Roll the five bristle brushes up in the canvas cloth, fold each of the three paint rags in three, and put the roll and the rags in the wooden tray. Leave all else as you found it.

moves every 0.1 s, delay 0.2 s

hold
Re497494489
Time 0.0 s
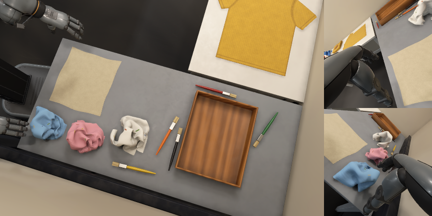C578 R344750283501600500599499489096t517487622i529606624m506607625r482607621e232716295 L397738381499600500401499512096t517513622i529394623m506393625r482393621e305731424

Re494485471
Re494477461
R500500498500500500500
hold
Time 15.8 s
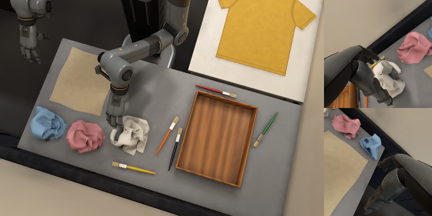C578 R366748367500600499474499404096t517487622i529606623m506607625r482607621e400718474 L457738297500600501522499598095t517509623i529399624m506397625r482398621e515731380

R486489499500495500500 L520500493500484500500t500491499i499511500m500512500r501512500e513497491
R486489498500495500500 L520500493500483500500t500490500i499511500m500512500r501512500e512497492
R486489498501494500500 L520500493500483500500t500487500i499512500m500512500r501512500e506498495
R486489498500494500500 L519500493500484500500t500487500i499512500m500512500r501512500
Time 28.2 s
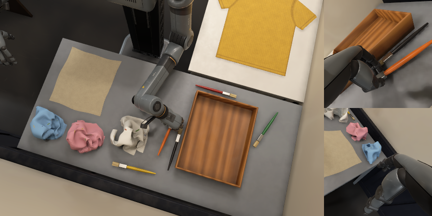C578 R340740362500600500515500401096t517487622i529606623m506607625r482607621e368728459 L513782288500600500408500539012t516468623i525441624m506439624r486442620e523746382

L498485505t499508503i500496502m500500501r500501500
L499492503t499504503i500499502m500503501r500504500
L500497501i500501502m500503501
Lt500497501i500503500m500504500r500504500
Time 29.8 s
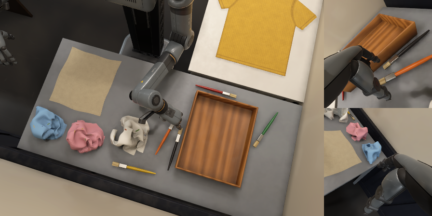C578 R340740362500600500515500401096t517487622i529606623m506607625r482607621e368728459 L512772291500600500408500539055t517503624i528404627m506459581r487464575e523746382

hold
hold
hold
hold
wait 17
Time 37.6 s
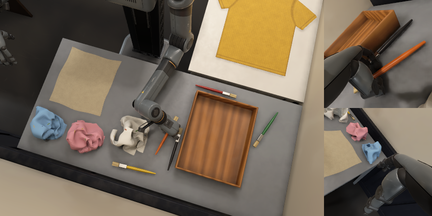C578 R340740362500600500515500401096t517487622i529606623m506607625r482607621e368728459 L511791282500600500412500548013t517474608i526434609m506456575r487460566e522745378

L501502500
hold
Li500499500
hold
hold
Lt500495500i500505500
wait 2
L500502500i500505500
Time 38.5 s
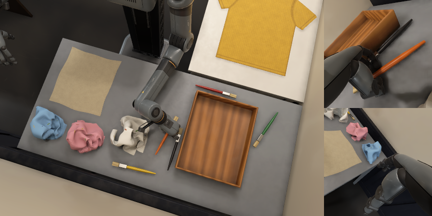C578 R340740363500600500515500401096t517487622i529606623m506607625r482607621e368728459 L511792282500600499412500548012t517473607i526434609m506456575r487460566e522745378

Li500505500
Lt500499500
Lt500498500i500505500
Lt500501500i500501500
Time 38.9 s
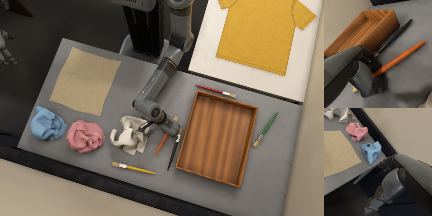C578 R340740363500600500515500401096t517487622i529606623m506607625r482607621e368728459 L511792282500600499412500548004t517469607i525441609m506456575r487460566e522745378

Lt501498499i500502498m500500497r500500498
Lr500500497
Lt501496499i500503499m500500497
Lt500497500m500500497r500500497
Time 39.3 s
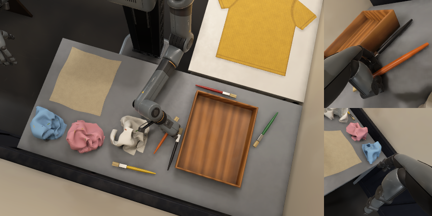C578 R340740362500600500515500401096t517487622i529606623m506607625r482607621e368728459 L511792282500600499412500548003t517469607i525443609m506456575r487460566e522745378

Lm500500497r500500497
Lt500497500i500503499m500500497
Lm500500497r500500497
L501501500m500500497
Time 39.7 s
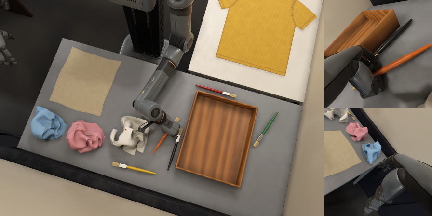C578 R340740362500600500515500401096t517487622i529606623m506607625r482607621e368728459 L511792282500600499412500548002t517468607i525443608m506456570r487460562e522745378

L501499500
L501497500i500504499m500500498r500499499
L501494500
L500491500t501496499r500499499e504499498
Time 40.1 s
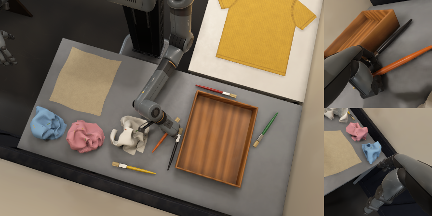C578 R340740362500600500515500401096t517487622i529606623m506607625r482607621e368728459 L511792282500600500412500548002t517468607i525443608m506456566r487460559e522745378

L500491500
L500491500
L499491500
L499492500
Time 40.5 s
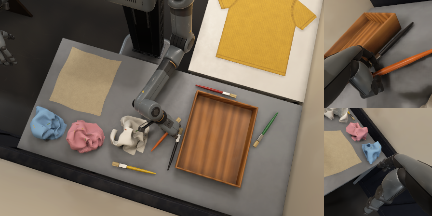C578 R340740362500600500515500401096t517487622i529606623m506607625r482607621e368728459 L511789282500600499412500548002t517468607i525444609m506456565r487458558e523745378

L500492500
L500493500
L500495500
L500497500
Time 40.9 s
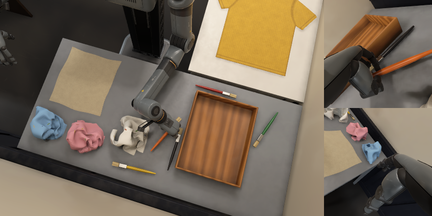C578 R340740362500600500515500401096t517487622i529606623m506607625r482607621e368728459 L511785282500600500412500548002t517468607i525444609m506456565r487458558e523745377

hold
hold
hold
L500494502501501500500
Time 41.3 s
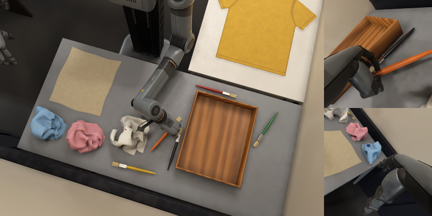C578 R340740362500600500515500401096t517487622i529606623m506607625r482607621e368728459 L511783282500600500412500548002t517468607i525444609m506456565r487458558e523745377

L499487504
L498479507500502500500
L497474510
L495474514500504500500
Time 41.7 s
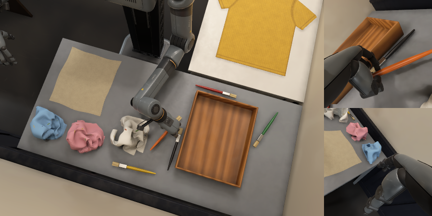C578 R340740362500600500515500401096t517487622i529606623m506607625r482607621e368728459 L510780283500600500413500549002t517468607i525444609m506456565r487458558e523745377

L491477518500506500500
L485485525500509500500
L478492531501512500500e508503522
L475497534501514500500e510502524
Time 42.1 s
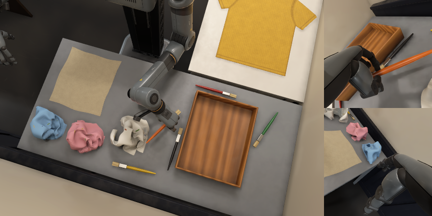C578 R340740362500600500515500401096t517487622i529606623m506607625r482607621e368728459 L507769290500600499417500555002t517468607i525444609m506456565r487458558e524745381

L475498535500514500500e509501525
L475498535500514500500e509500525
L474498535501514500500e509499523
L474499535501514500500e509498521
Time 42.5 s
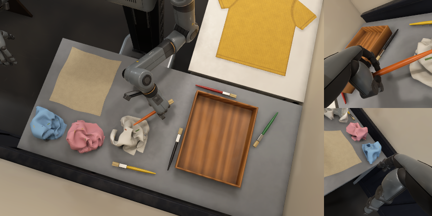C578 R340740362500600500515500401096t517487622i529606623m506607625r482607621e368728459 L496767305500600500430500572002t517468607i525444609m506456565r487458558e528746392

L474499535500514500500e509498519
L472500532500513500500
L469502529501512500500
L466505524501511500500
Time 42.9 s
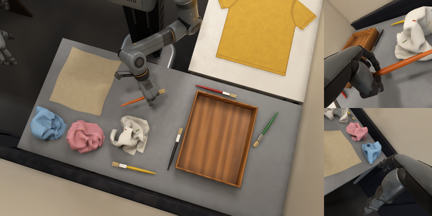C578 R340740362500600500515500401096t517487622i529606623m506607625r482607621e368728459 L484766320500600499447501585002t517468607i525444609m506456565r487458558e532745401

L463507521501510501500
L462507519500509501500e490502497
L462507519500509500500
L462507519500509500500
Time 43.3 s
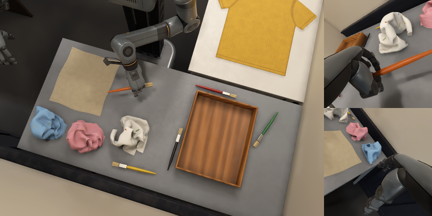C578 R340740362500600500515500401096t517487622i529606623m506607625r482607621e368728459 L469768330500600500461500592002t517468607i525444609m506456565r487458558e530746404

L462508520501509500500
L462507519501509501500
L462507519500509501500e484502495
L462507519500509500500e484501494
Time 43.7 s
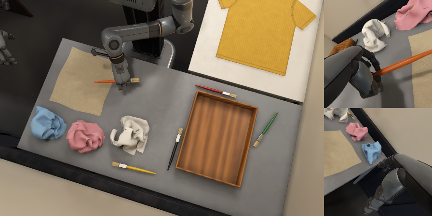C578 R340740362500600500515500401096t517487622i529606623m506607625r482607621e368728459 L452772339501600500474500597002t517468607i525444609m506456565r487458558e524747403

L462507519500509500500e481501496
L462507520500509501500e480501497
L462507520501509501500e480500497
L462507519501509500500t502496498r500499500e479499497
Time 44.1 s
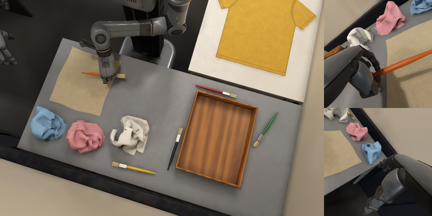C578 R340740362500600500515500401096t517487622i529606623m506607625r482607621e368728459 L437774346501600500486501599002t517468607i525444609m506456565r487458558e516748400

L464507518500508500500e480498496
L472506514500507501500e486499490
L482504510500505501500e492499486
L492501505e497499490
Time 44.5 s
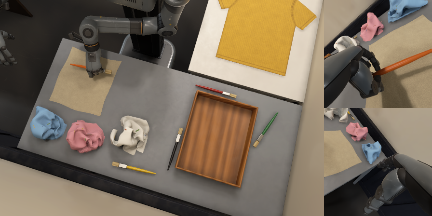C578 R340740362500600500515500401096t517487622i529606623m506607625r482607621e368728459 L420777355501600500499500600001t517468607i525444609m506456565r487458558e506747399

hold
L500500500
hold
L500501500
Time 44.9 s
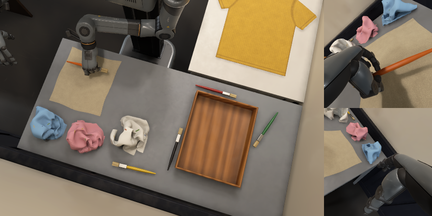C578 R340740362500600500515500401096t517487622i529606623m506607625r482607621e368728459 L415778357500600499504501600001t517468607i525444609m506456565r487458558e504747395

L500505501501501500500
L500510502501502500500
L500517503500503500500
L499521504500503500500
L500518503500502500500
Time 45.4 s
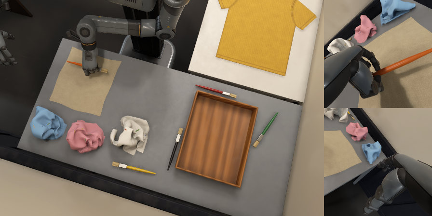C578 R340740362500600500515500401096t517487622i529606623m506607625r482607621e368728459 L415781358500600500505500600001t517468607i525444609m506456565r487458558e505747395

L500513501
L500509500
L500506500
hold
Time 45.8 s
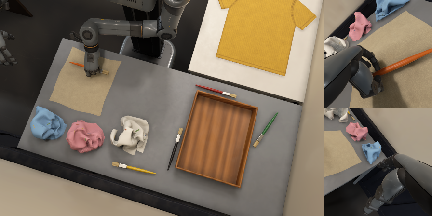C578 R340740362500600500515500401096t517487622i529606623m506607625r482607621e368728459 L415788359500600500508500600001t517468607i525444609m506456565r487458558e506747395

hold
hold
Lt501498499i500502499
Lt501500500i500501500
Lt500501500i500499500
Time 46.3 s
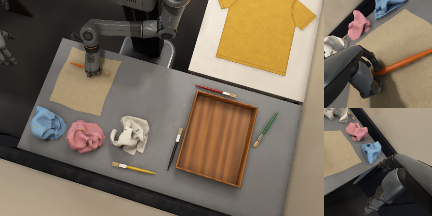C578 R340740362500600500515500401096t517487622i529606623m506607625r482607621e368728459 L414790359500600500508500600001t517468607i525444609m506456565r487458558e506747395

Lt500502500i500498500
Lt500502500i500497500
Lt500503500i500497500
Lt500506501i501492500m500501504r500501503
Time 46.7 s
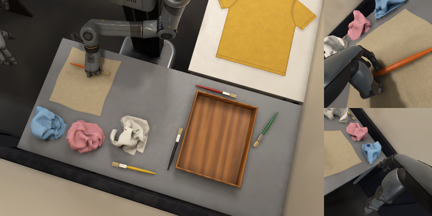C578 R340740362500600500515500401096t517487622i529606623m506607625r482607621e368728459 L414790359500600500508500600004t517470607i525442609m506456565r487458558e506747395

Lt500504500m500500506r500502506
Lt500502500m500500506r500502506
Lm500500505r500501505
Lm500500504r500500503
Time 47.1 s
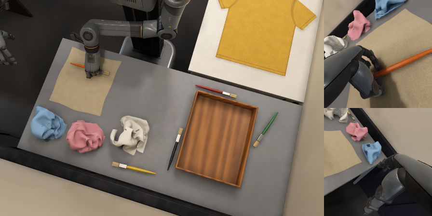C578 R340740362500600500515500401096t517487622i529606623m506607625r482607621e368728459 L414790359500600500508500600013t517475608i526435609m506456570r487459562e506747395

hold
Lr500500501
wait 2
L500496500
L500491500
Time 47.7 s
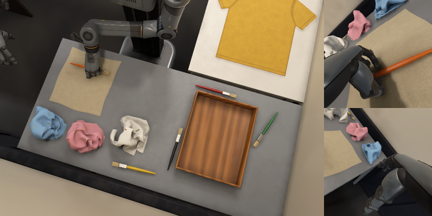C578 R340740362500600500515500401096t517487622i529606623m506607625r482607621e368728459 L414790359500600500508500600013t517474607i526434609m506456574r487460566e506747395

L500486500
L501481500
L504478496e501500496
L508478490
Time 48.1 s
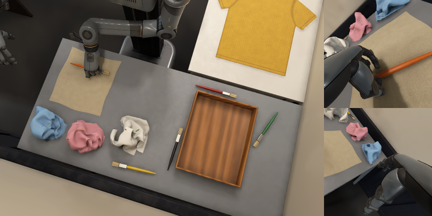C578 R340740362500600500515500401096t517487622i529606623m506607625r482607621e368728459 L414786359500600500508500600013t517474607i526434609m506456574r487460566e506747395

L514478480
L519476471
L523476467500499500500
L524476466
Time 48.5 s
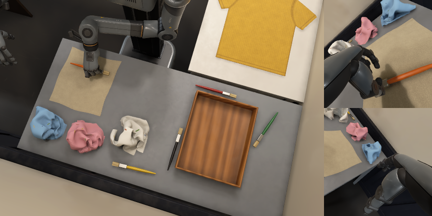C578 R340740362500600500515500401096t517487622i529606623m506607625r482607621e368728459 L418777354500600500508500600013t517474607i526434609m506456574r487460566e508747393

L524476466
L524476465499499499500e509499484
L524477465e508498483
L524477465500499500500e506498485
